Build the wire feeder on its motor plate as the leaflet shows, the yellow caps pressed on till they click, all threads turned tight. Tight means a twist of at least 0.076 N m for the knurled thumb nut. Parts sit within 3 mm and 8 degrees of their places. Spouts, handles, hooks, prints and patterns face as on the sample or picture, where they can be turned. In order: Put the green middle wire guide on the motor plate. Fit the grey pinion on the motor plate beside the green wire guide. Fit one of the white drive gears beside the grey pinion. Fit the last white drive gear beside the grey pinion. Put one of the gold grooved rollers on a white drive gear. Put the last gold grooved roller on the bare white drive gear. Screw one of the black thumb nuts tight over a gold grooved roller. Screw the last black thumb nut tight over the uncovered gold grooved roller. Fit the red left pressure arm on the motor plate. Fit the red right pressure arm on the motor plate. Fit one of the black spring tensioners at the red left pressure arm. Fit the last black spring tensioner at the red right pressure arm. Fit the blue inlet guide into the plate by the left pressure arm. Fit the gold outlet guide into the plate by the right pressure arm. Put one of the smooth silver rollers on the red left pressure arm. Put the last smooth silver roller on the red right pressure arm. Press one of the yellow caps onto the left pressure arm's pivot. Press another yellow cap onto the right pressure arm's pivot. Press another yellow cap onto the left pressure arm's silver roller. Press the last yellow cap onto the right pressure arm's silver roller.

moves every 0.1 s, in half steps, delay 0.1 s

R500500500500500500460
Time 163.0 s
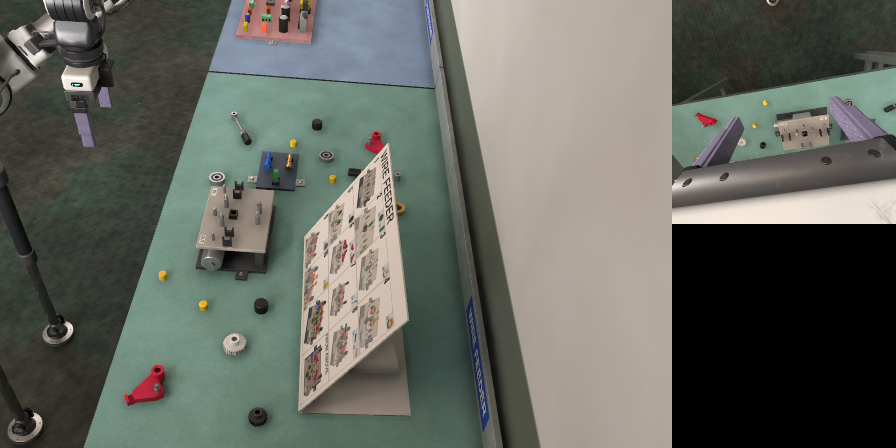C544 R411676493500600500497500600110e405646579

R505504503500500500460
R512508508500500500460
R526518519500500500460
R541528528500500500460
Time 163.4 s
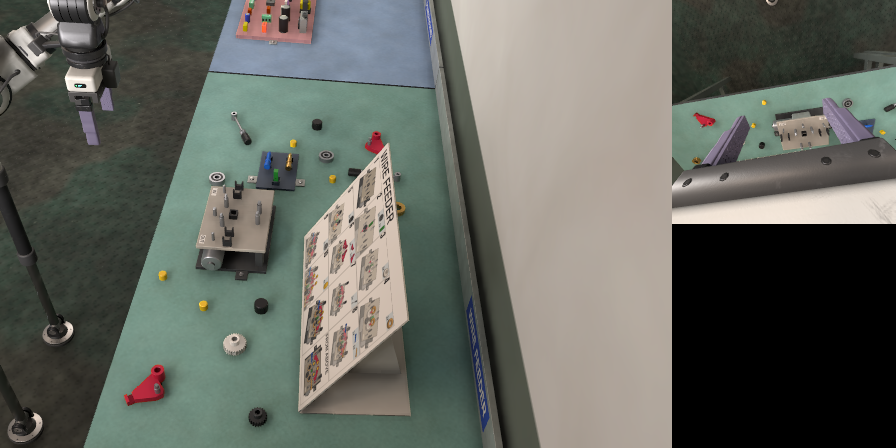C544 R414678495500600500497500600080e405648580

R555538539500502500460
R567546547500502500460
R574552552500502500470e491538537
R574552552e479514535
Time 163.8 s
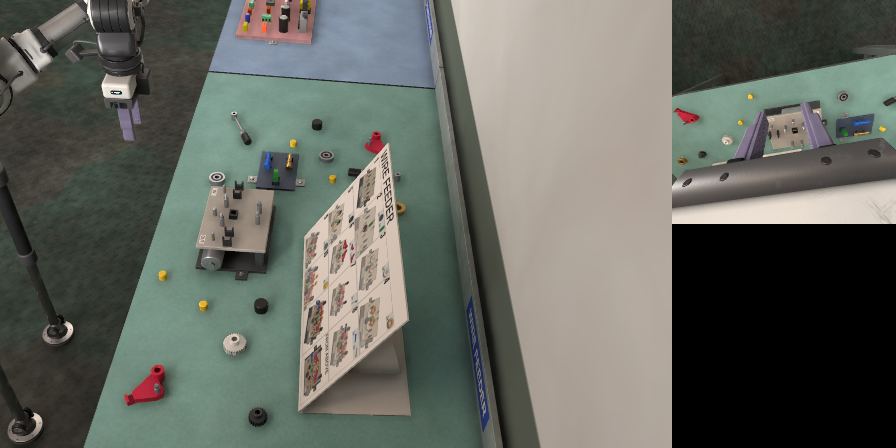C544 R425686503499600500499500600036e406655585

R574552552e480512531
R574550552502502498500e491526524
R576552551e498536521
R576552551500502500500e497530517
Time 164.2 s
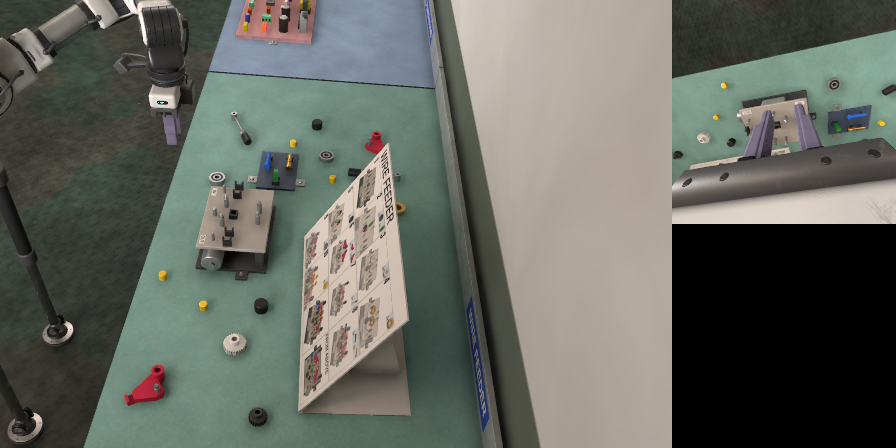C544 R443699516500600500500500600027e403662593

R574552552500502500500e490506512
R575552554e492504510
R574550552502502498500
R576550551
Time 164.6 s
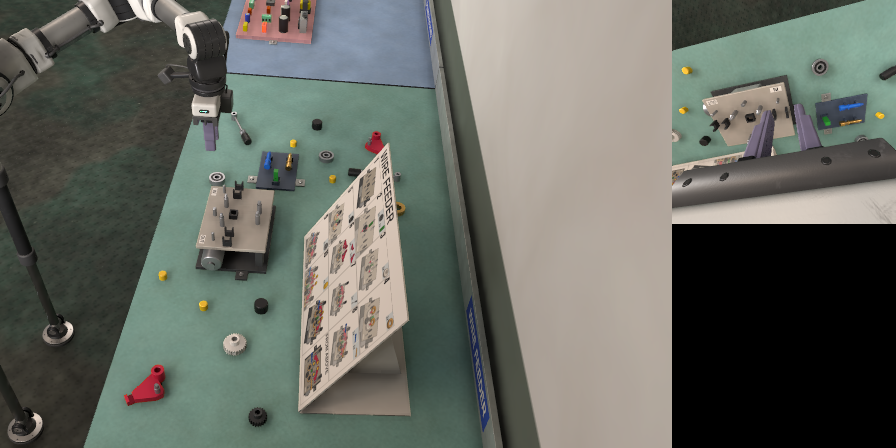C544 R457709526499600500501500600027e402663595

R576552549500502498500
R574552552500502498500
R574552552500504500500
R574552550
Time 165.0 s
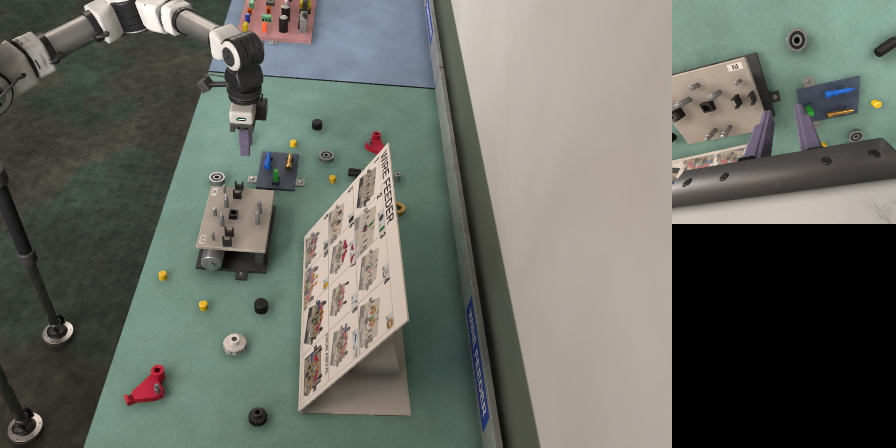C544 R475721538499600500503500600027e405672594

R569550545
R559544539
R545532527
R528520519
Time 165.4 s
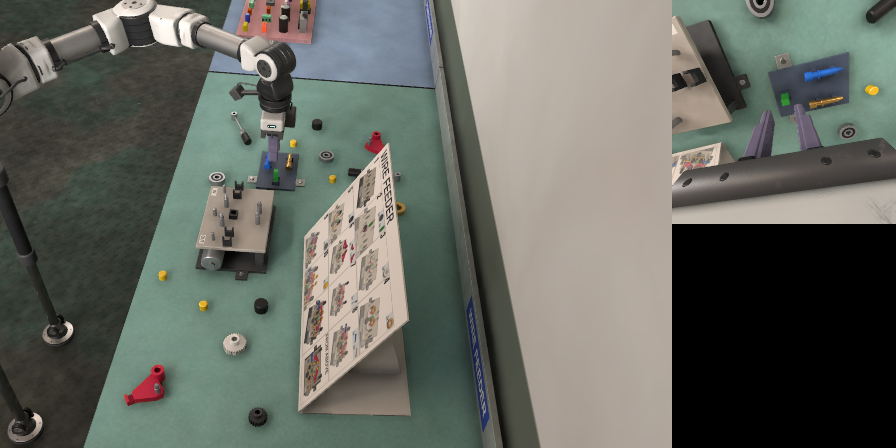C544 R486730546499600500504500600027e408676591

R514510509
hold
hold
hold
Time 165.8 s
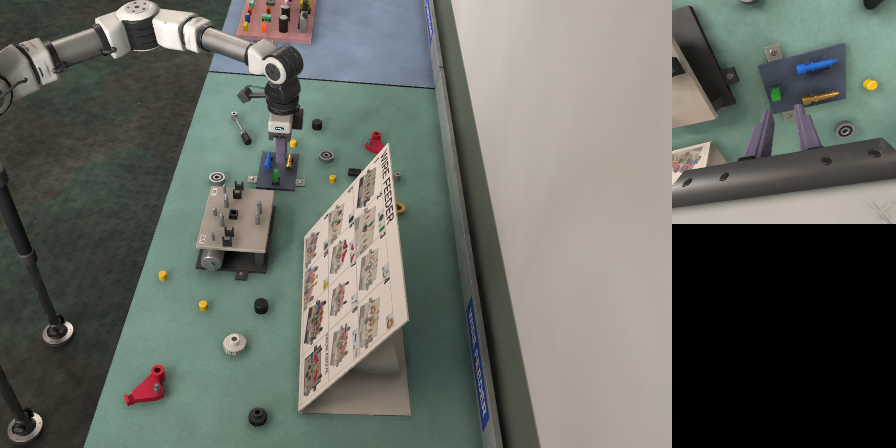C544 R489732548500600500504500600027e410678590

hold
R497506497500502500500
R495512495
R491524494
R490530492
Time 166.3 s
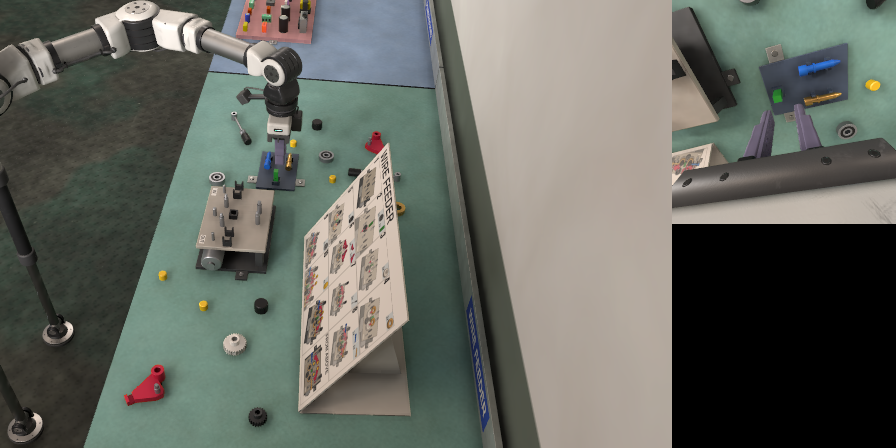C544 R488733547500600500505500600027e410679590

R490534492500502498500
R493534495
R495530497500500500500
R498526498
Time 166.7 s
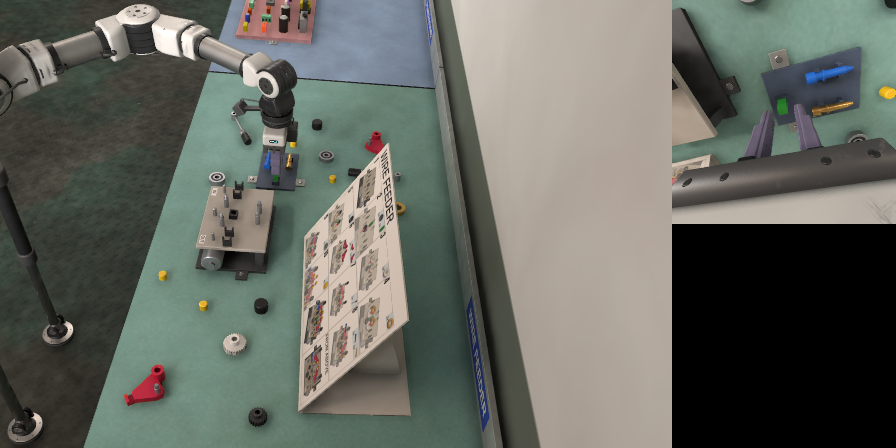C544 R487740546501600500506500600027e409682591

R498518498
R500512500
hold
hold
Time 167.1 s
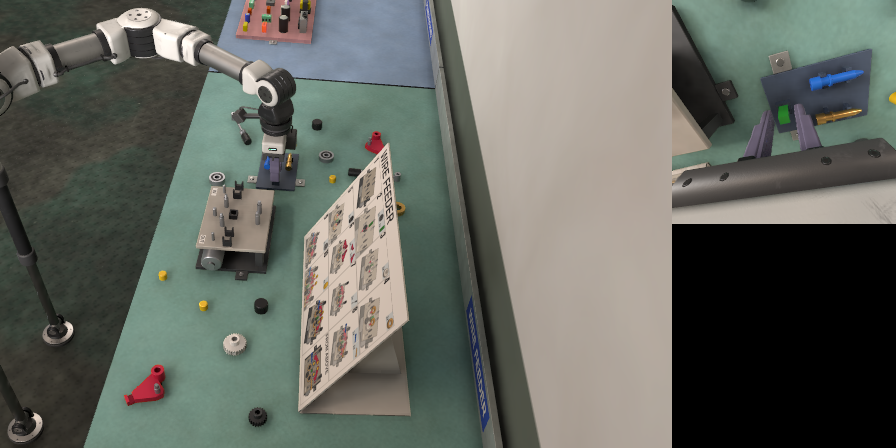C544 R486744545500600500505500600027e409684591

hold
R500500500500500500473
hold
hold
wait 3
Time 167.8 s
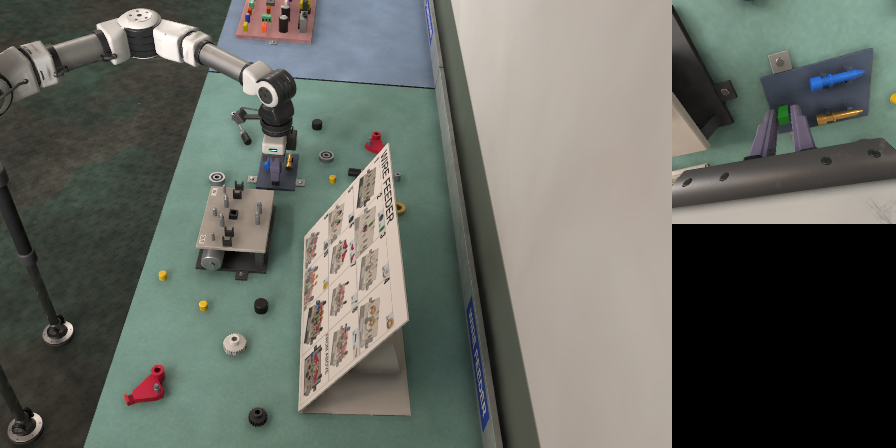C544 R486744545500600500505500600011e409684591

hold
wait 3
R500488500
R500474500
R497452497
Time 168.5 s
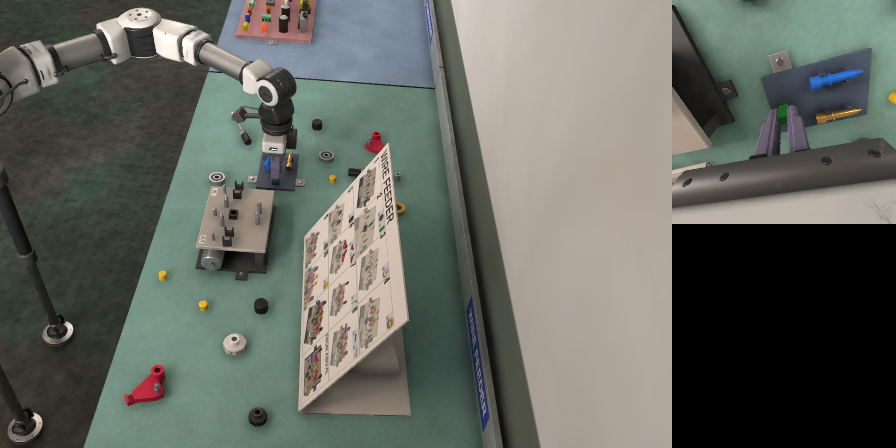C544 R486743545500600500505500600011e409684591

R494432491
R489416478
R484410463
R476422446
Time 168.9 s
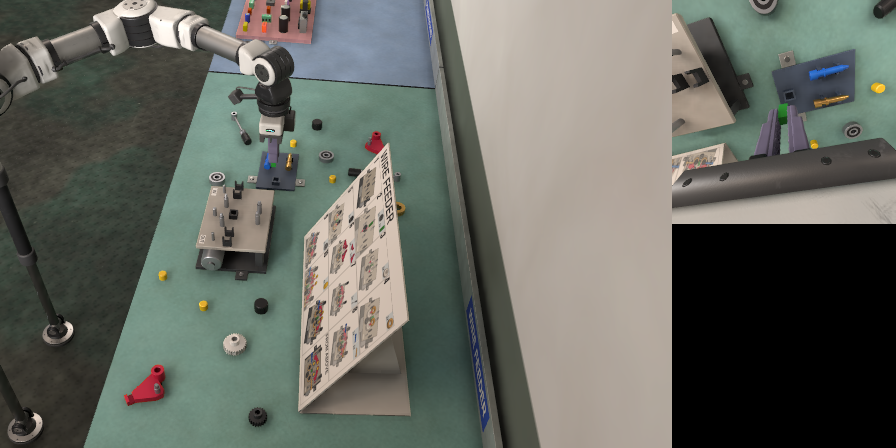C544 R485728542500600500505500600011e409677591

R471440432
R464464418
R460482406
R456492401
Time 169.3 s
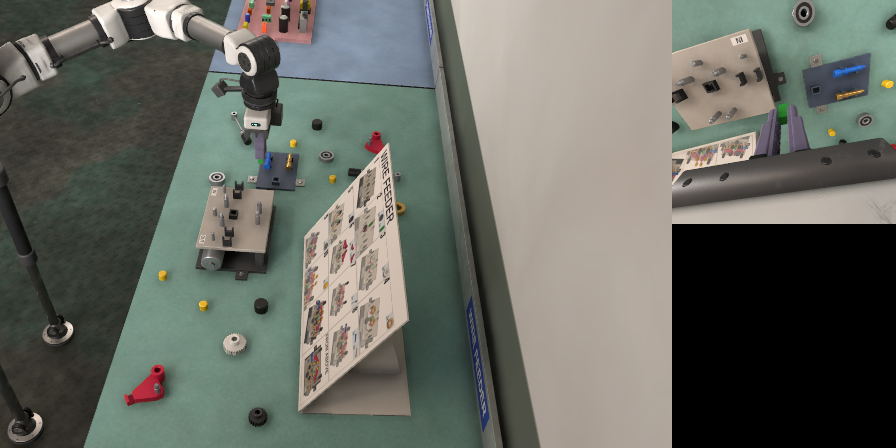C544 R478717527500600500505500600011e410669586

R457496403
R461502412
R468510427498498500500
R479528449
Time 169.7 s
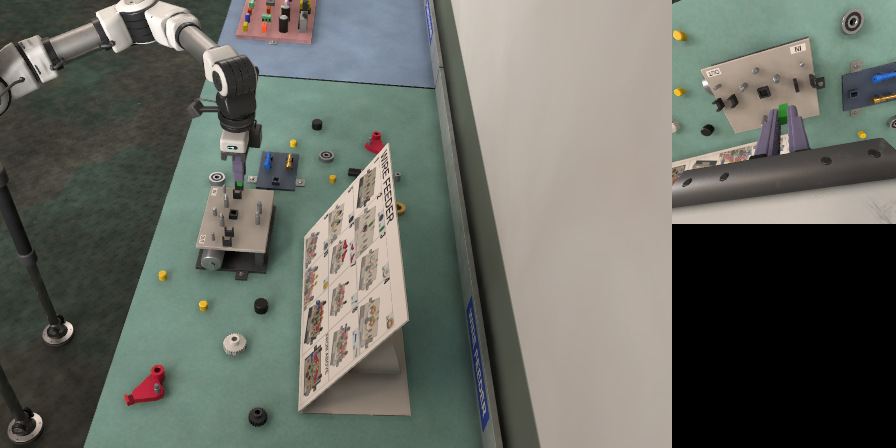C544 R469717506500600500505500600011e415668577

R487540470
R495540487
R499530496
R500516502
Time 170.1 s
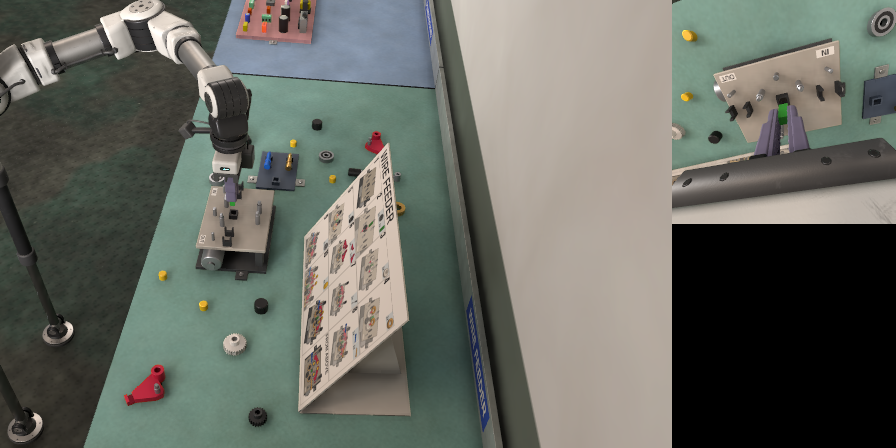C544 R467724502500600500504500600011e417671576

R500504502
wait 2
R500500500
R500502498500498500500
R499504496
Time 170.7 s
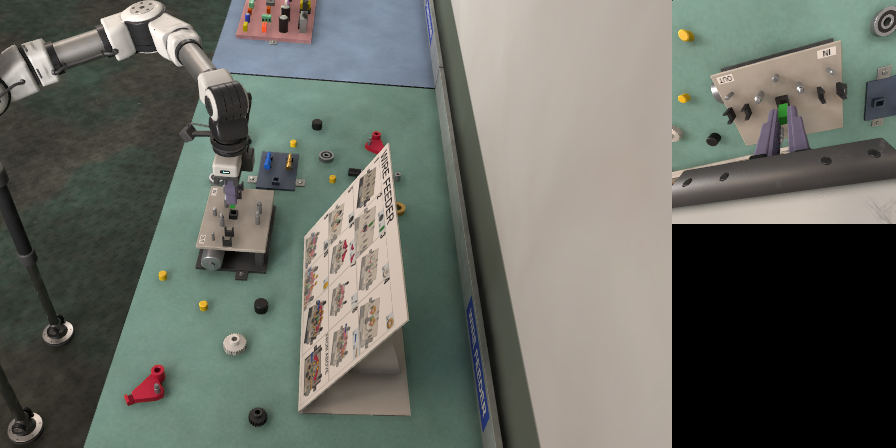C544 R467725502500600500504500600011e417672576

hold
R500506500
R500508500
R500512500
